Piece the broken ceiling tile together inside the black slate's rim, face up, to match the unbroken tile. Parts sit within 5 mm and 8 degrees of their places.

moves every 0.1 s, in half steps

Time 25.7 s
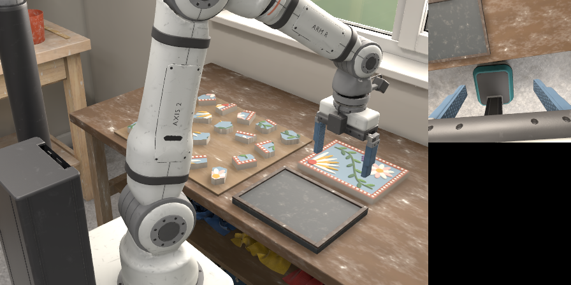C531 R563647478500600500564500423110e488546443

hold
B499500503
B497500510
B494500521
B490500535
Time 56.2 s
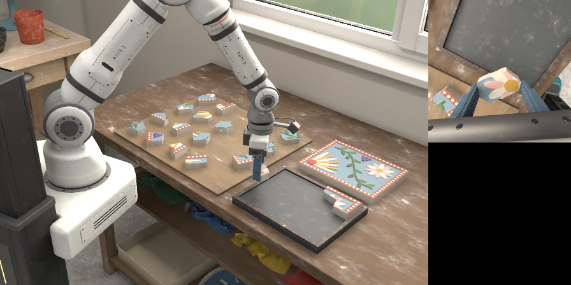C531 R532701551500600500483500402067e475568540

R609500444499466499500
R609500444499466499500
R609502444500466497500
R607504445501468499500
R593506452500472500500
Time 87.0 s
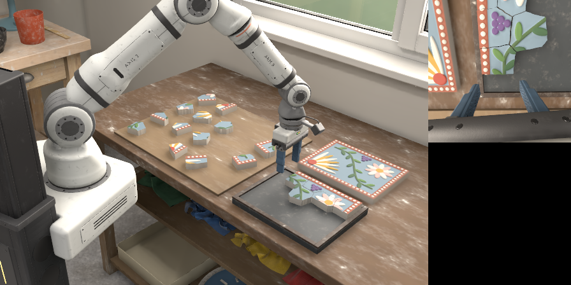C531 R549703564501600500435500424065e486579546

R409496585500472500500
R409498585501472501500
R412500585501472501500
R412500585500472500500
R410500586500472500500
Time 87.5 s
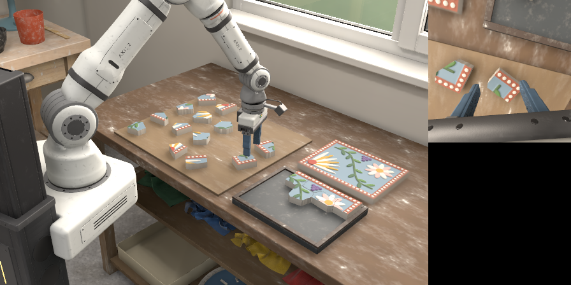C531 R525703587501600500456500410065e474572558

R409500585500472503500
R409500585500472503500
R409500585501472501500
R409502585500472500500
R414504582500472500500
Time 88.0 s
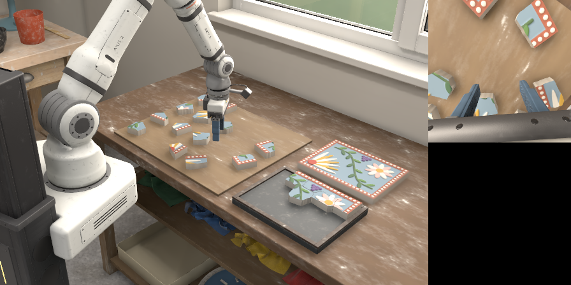C531 R501703610501600499481500402065e462569571

R425512570501476501500
R442520553501482501500
R464524535501488501500
R480522520
R491512508500498500500
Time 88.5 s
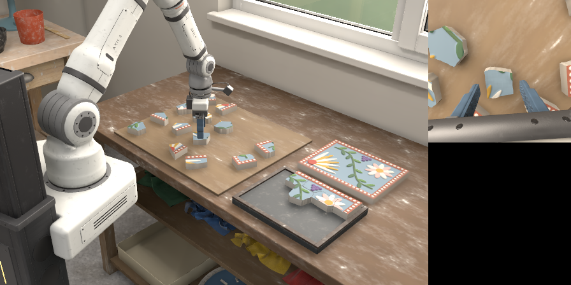C531 R489708620500600500493500400065e456572580

hold
R500500500
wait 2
R500500500
R500508500
R501516499
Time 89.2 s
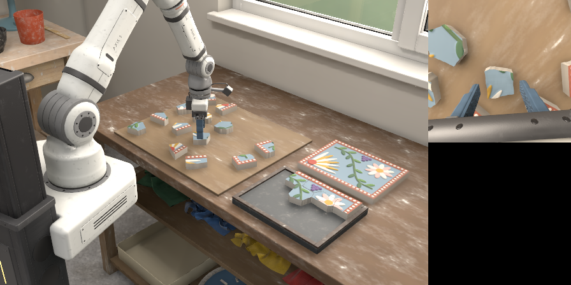C531 R489709621501600500494500400065e456573581

R501518499
R500514500
R500510500
R500506500501500501472
hold
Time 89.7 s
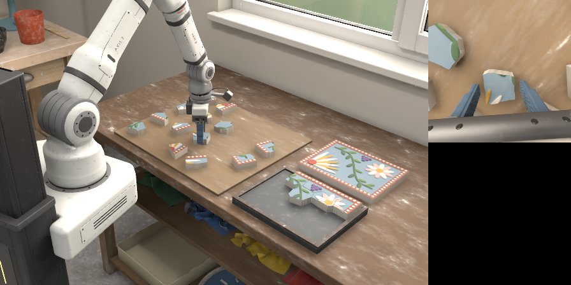C531 R489712621500600500494500400065e458575582

R500500500500500500500
hold
hold
hold
R499496499
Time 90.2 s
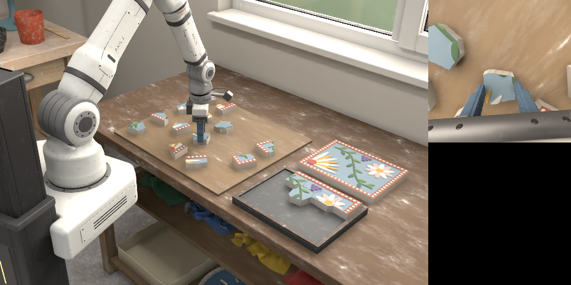C531 R489712621500600500494500400047e458575583

R499486499
R501472499
R505456494500496500500
R514448481500492500500
R538456451500482500500
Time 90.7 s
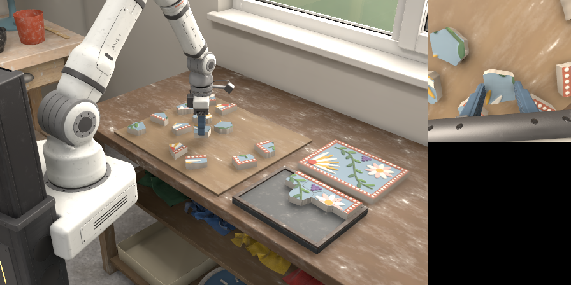C531 R491704619500600500497500400047e455570578

R562470421500472500500
R577484405500464500500
R578494400499462499500
R578498400499462499500
R578500400497462500500
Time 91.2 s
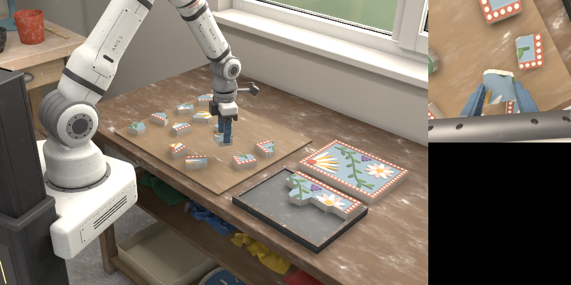C531 R509700595500600501528501404047e464567563

R578500400497462500500
R578500400499462499500
R579500399500462497500
R579500399500462500500
R579502402499462499500
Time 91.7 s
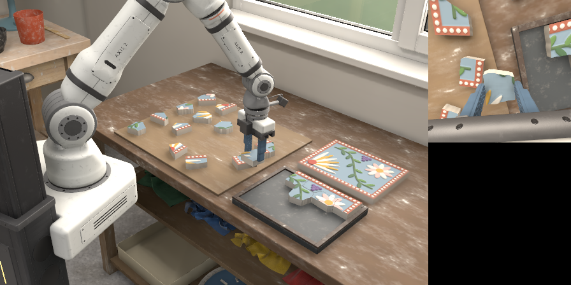C531 R528700571500600501556501417047e475569549

R577502405499464499500
R567506415499468499500
R555510432499474499500
R538516454499482499500
R522516472499490499500
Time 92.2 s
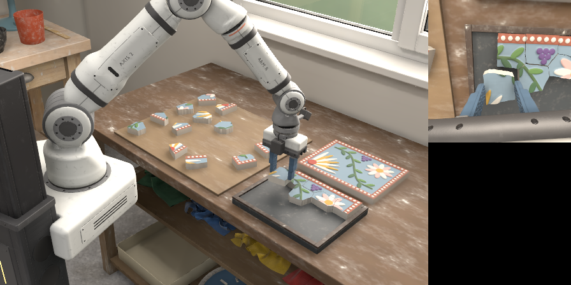C531 R546702548500600500578500438047e484575538

R509510487500496500500
R504502496500498500500
hold
hold
hold
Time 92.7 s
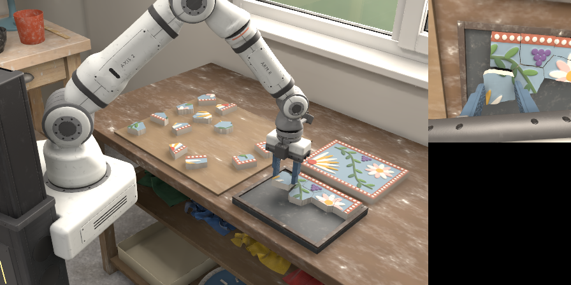C531 R547704547500600500580500439047e485576538

R499504501
R499508501
R500510500
R500510500
R500508500
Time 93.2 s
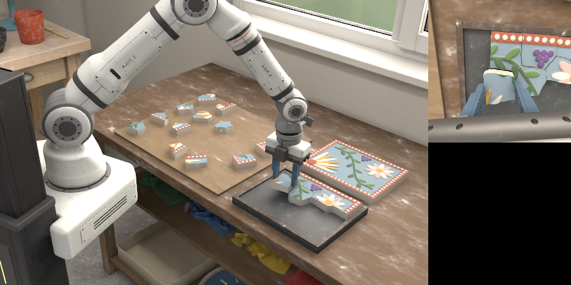C531 R547706547500600500580500439047e486577538

R500508500
R501508499
R501510499
R501510501
R501508501
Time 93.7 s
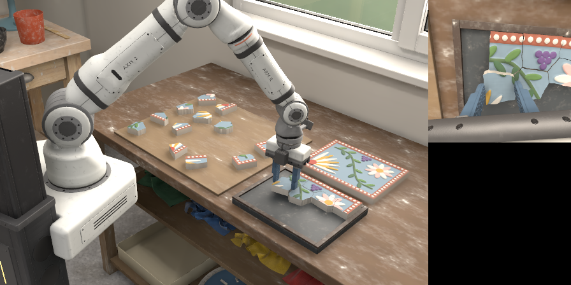C531 R547708547500600500580500439047e488579538

R500504500
hold
hold
hold
R500500500500500500510
R500500500500500500506
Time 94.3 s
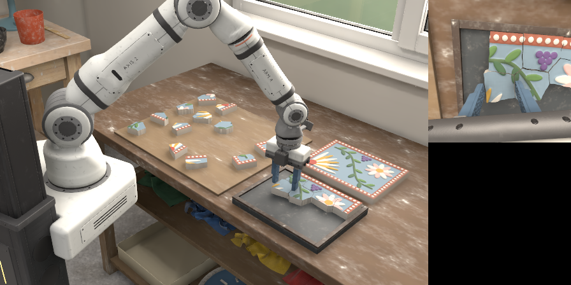C531 R547709547500600500580500439050e488579538

hold
hold
R500492500
R500476500
R494468510
R482472532
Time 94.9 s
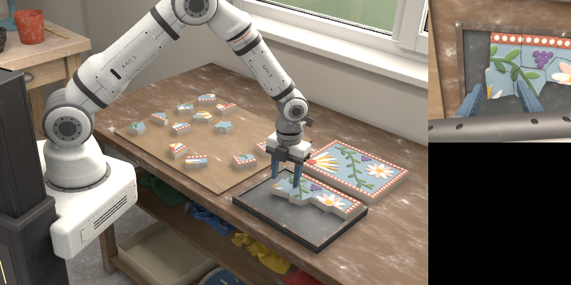C531 R547705547500600500580500439053e486577538

R470482561500498500528
R456492589500496500500
R445498607500496500500
R443500612500496500500
R444498611
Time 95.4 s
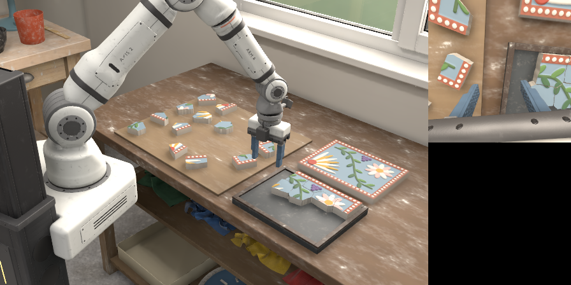C531 R535703571500600500581499442072e479573551

R443498610501496501500
R441500611501496501500
R441500611501496501500
R444500611
R443500610500496500500
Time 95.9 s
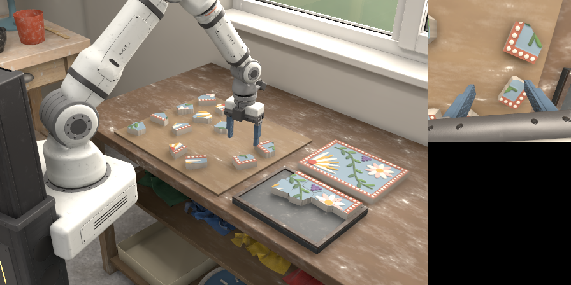C531 R520703600500600500583500444081e470573567

R444500611
R444498611503496500500
R443500610501496501500
R443500610501496501500
R443500612500496500500
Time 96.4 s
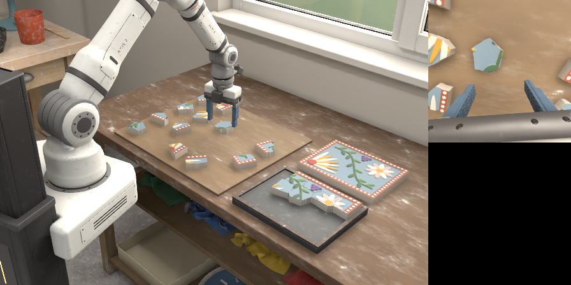C531 R505703630500600500585500447081e462577582

R443502610500496500500
R448508601
R457516585501498501500
R470522561503498500500
R481524537503498500500
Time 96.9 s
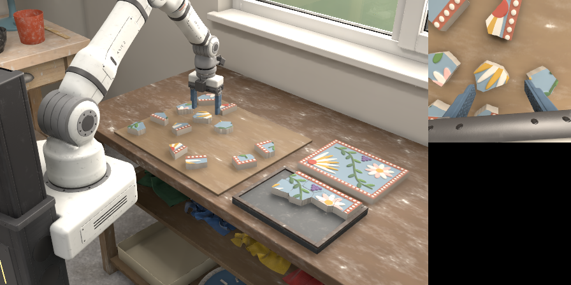C531 R493706654500600499586499449081e455586595

R491518516
R498508506
hold
hold
hold
R499510499
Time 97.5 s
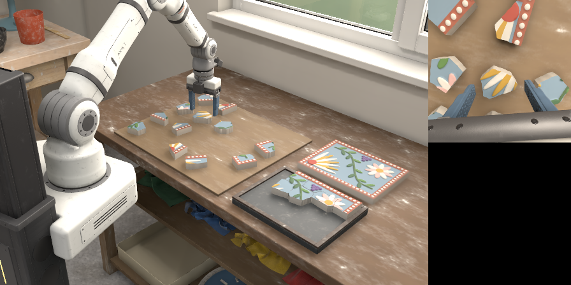C531 R492708657500600500586500449081e455588597

R499520499
R500524500
R500518500
R499512499
R500508500500500500472
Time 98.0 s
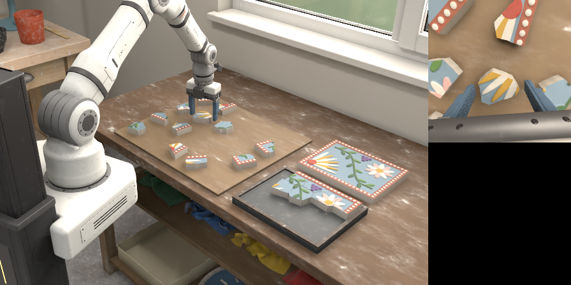C531 R491713657500600500586500449081e456590599

R500504500
hold
hold
hold
hold
R500496500
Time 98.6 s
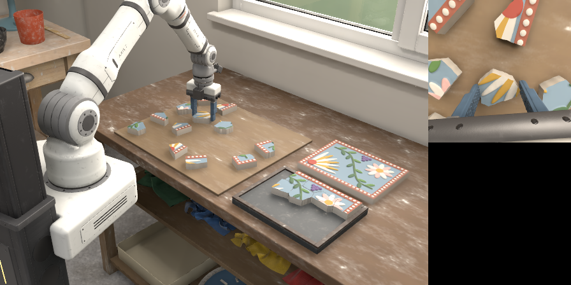C531 R491714657500600500586500449063e456591599

R500484500
R501470499
R504456490500508500500
R508448475499520501500
R522456445500546500500
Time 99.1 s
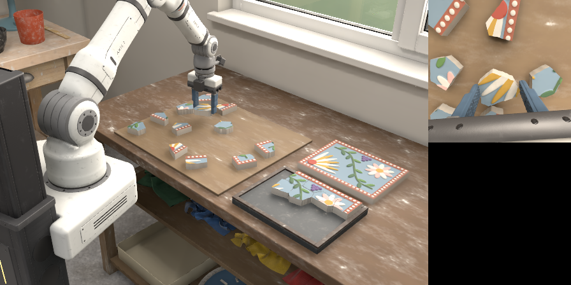C531 R493704653500600500580500440063e455585595

R535470416500570500500
R541486400500582500500
R541494400499584501500
R541500400499584501500
R541500400500584500500
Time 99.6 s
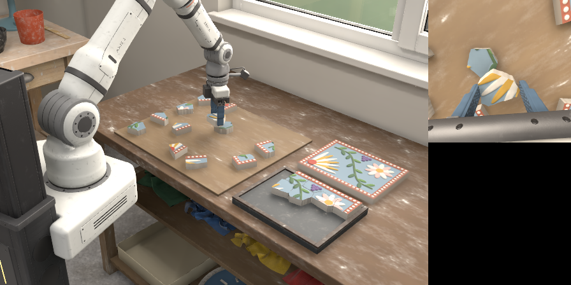C531 R502701630500600500525500403063e460575581

R539498399499584499500
R539498399497584500500
R541498400499584501500
R541500400500584500500
R541500400499584499500
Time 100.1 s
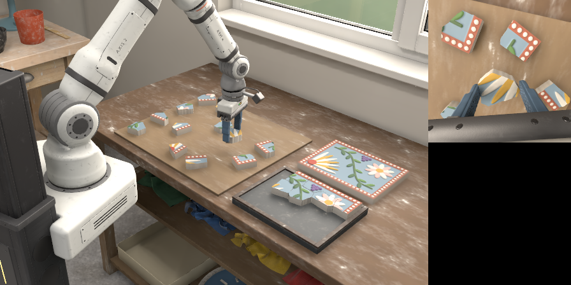C531 R513701603500600501449500414063e466570567

R541500400499584499500
R541500400500584500500
R541498400500584500500
R539498399499584499500
R541498400499584499500
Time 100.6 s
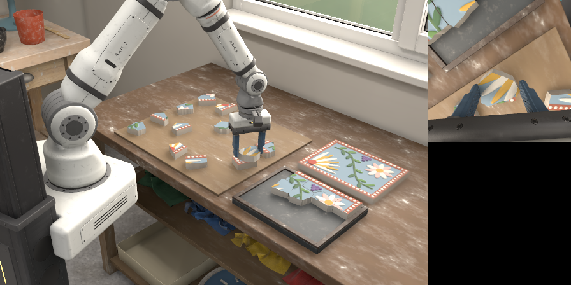C531 R525701573500600500401500483063e472569553

R541500400500584500500
R541500400499584501500
R541500400499584501500
R540502404499582499500
R533506414499572499500
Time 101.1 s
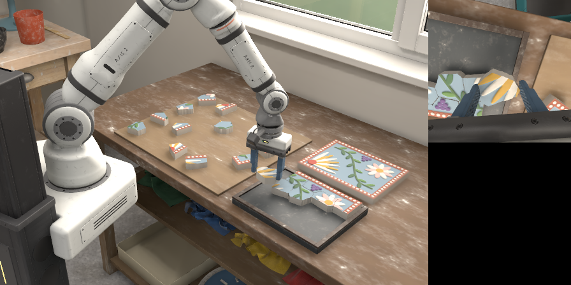C531 R535702547500600501417500556063e478570539

R527510430499558499500
R520514451500542500500
R514514469500526500500
R508508485499514499500
R501504496
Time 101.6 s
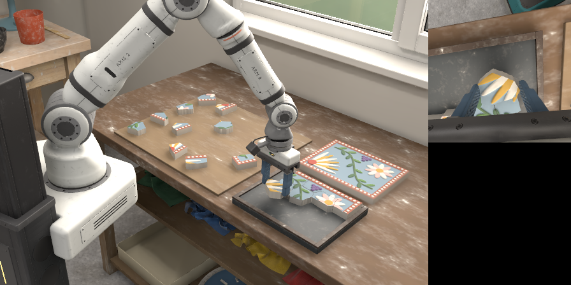C531 R539705537501600500437500578063e482573532

R499500501500500500500
hold
hold
R499500499
R499504499
R500508497
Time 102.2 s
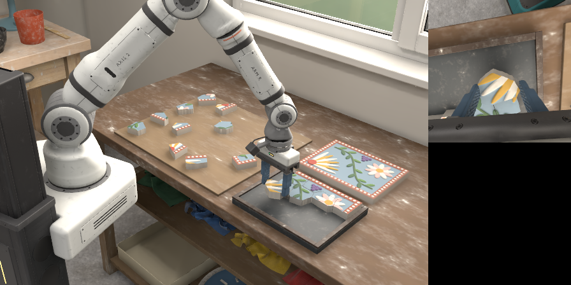C531 R539705537500600500437500577063e482573532

R501510499
R501510501
R501510501
R500510500
R500510500
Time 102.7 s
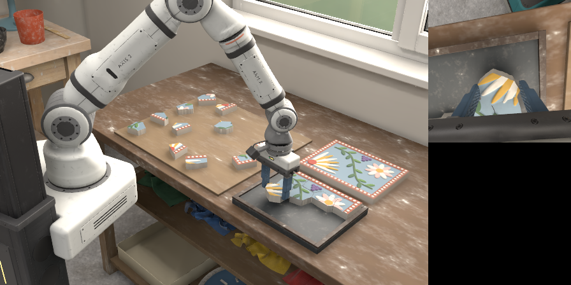C531 R540708537500600500437500577063e484575533

R500510500
R501510501
R500510500
R500508500
R500508500
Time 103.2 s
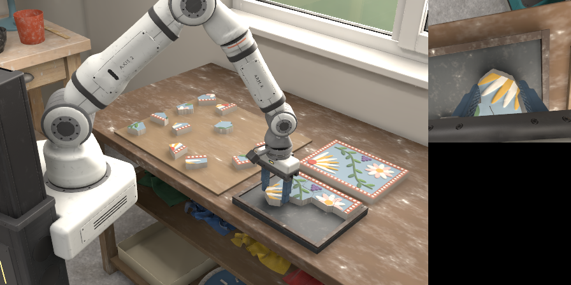C531 R540711537500600500437500577063e486576533

R501506501
hold
R500500500
hold
hold
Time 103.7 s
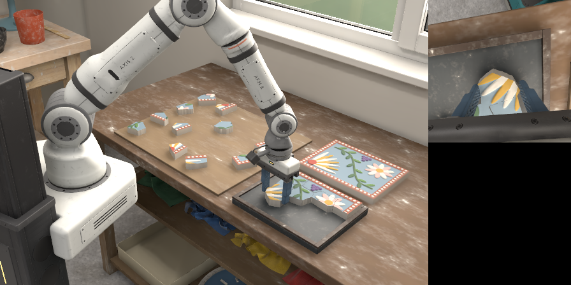C531 R540711537500600500437500577063e486577533

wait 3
R500500500500500500510
R500500500500500500505
hold
hold
R500494500
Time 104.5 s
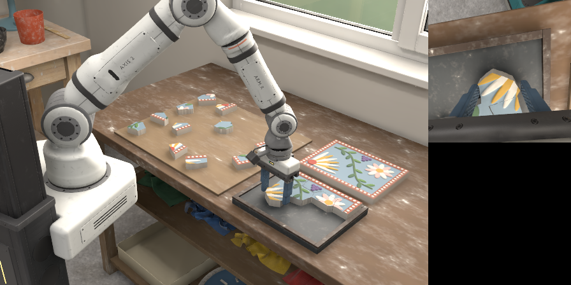C531 R540711537500600500437500577068e486577533

R500480500
R496466504500494500500
R488464511500478500500
R477470520500460500500
R466478532500440500500
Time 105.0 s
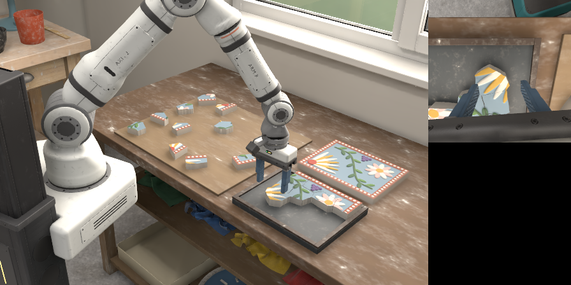C531 R537704540500600500425500567068e481572534

R458488541500424500500
R457494542500418500500
R457498542500418500500
R457500542500418500500
R454500542499418501500
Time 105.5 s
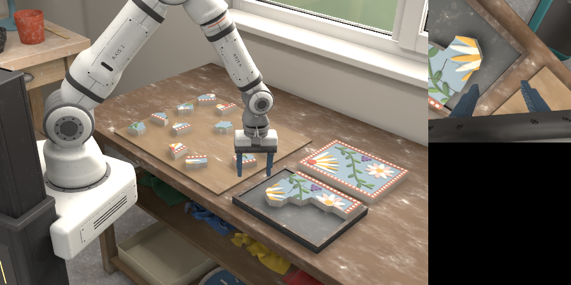C531 R525703552500600500400500492068e475567540

R454500542500418500500
R456500541500420500500
R456500541501420501500
R457500542501418501500
R456500544500418500500
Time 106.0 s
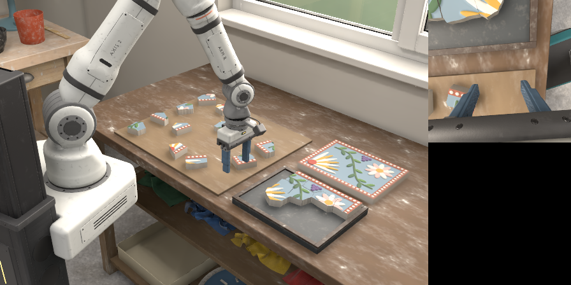C531 R513703563500600500433500425068e469564546

R454500542500418500500
R454498542500418500500
R457498542500418500500
R456500541499420501500
R457500542499420501500
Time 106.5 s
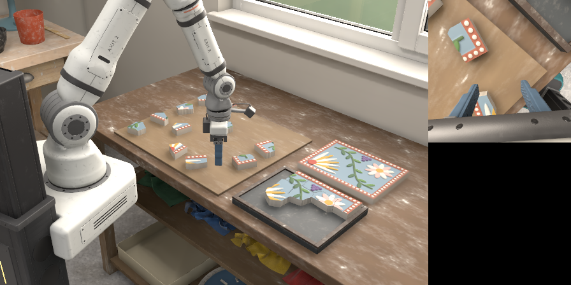C531 R502703573501600500495500400068e463562553

R457500542501418501500
R454500542501418501500
R454500542500418500500
R454500542500418500500
R456500541500418500500
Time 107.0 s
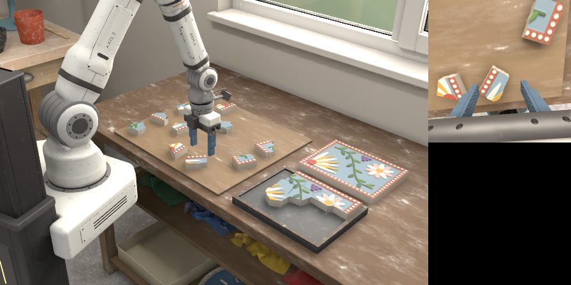C531 R489703586500600500571499430068e457561560

R457500542501420501500
R457500542501420501500
R456502541500418500500
R454506542500418500500
R457510539500422500500
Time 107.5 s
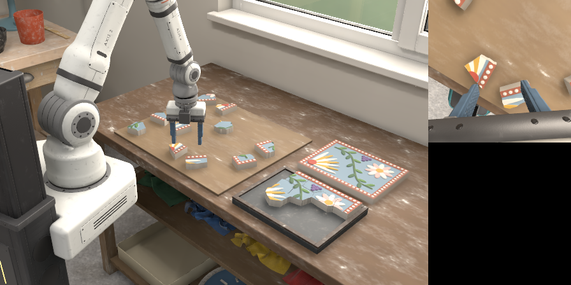C531 R477704597500600500600500498068e451561567

R465514533500434500500
R472516526501448501500
R481520518501466501500
R489518512500480500500
R495510506500490500500
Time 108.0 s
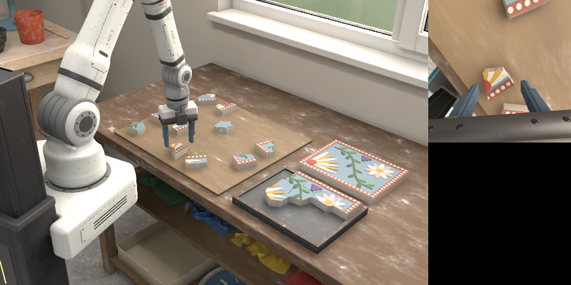C531 R472708602500600500595500533068e449564574

hold
hold
hold
R501510499
R501520499
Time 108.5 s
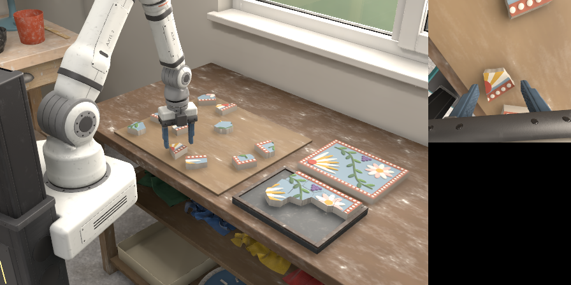C531 R472710602500600500594500534068e450565574

R500522500
R500518500
R500512500
R501508501500500500472
hold
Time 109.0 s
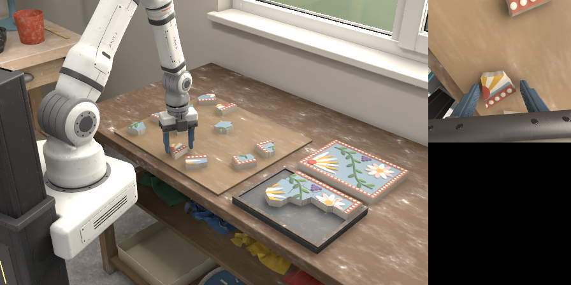C531 R472714603500600500594500534061e452568577

hold
hold
hold
hold
R499498499
R499486499
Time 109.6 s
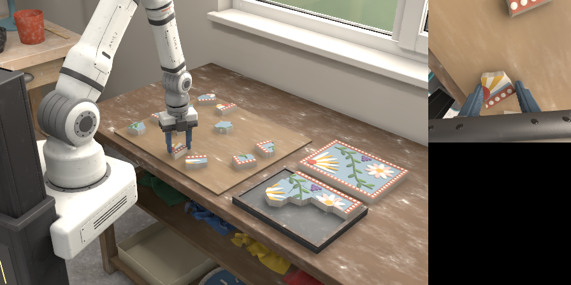C531 R472713602500600500594500534051e452568577

R501472499
R505458494500504500500
R513450482500512500500
R537456455500532500500
R558468426500552500500
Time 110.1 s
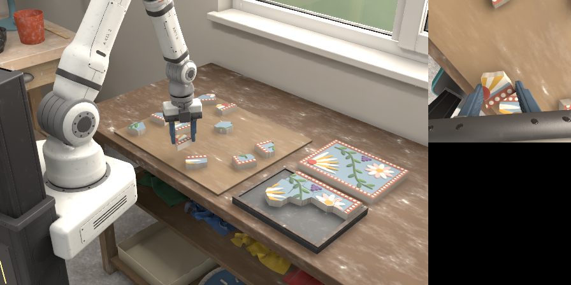C531 R477703596500600500598500518051e449561568

R573482409500562500500
R577494405500564500500
R577500405497566500500
R577500405497566500500
R577500405499566499500
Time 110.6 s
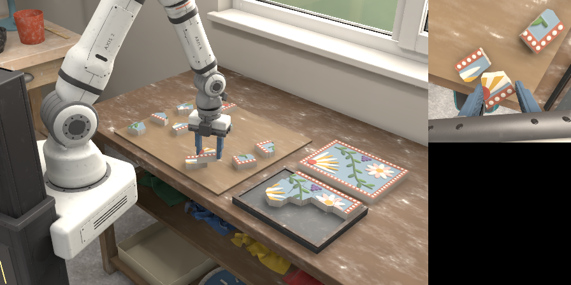C531 R495701573499600500594501465051e459560553

R575500403499566499500
R575500403499568499500
R577500405499568499500
R577502405499566499500
R575504406500564500500
